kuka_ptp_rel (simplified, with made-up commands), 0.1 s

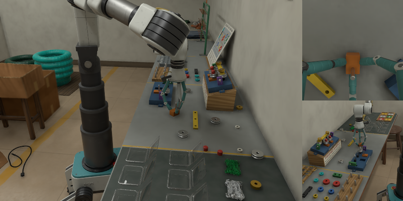R joints 70 56 -107 133 56 -75 -7, 379 -180 26, 0 0 -100, -3 100 0, 27, tips 0 -20 198, 18 11 198, -17 10 198. Torso joints 397. Base. Camera 102 -1157 544, 15 89 -42, 99 -16 0

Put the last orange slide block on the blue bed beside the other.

PTP_REL {A1 0.35, A2 0.18, A3 0.21, A4 0.48, A5 0.42, A6 -0.36, A7 0.06}
GRIP(12.8)
